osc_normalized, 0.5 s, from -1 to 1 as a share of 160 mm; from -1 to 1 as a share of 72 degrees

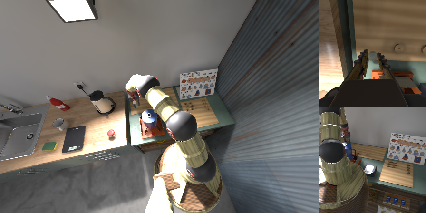R 635 363 952, 1 0 -100, 19 -98 0, 30. Base. Camera 48 191 1898, 50 -6 -87, -11 -99 0

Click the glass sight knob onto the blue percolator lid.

[-0.183, -0.133, 0.633, 0.000, 0.000, 0.000, 0.99, 0.000, 0.000, 0.000]
